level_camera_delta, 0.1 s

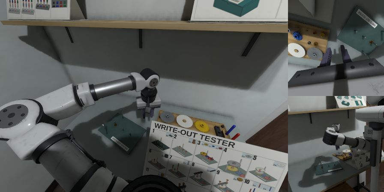R 20 412 348, 0 100 1, -99 0 -16, 30. Base. Camera 1475, 0 63 78, 100 0 0

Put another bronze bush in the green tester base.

R552500488500495499500 B500500500
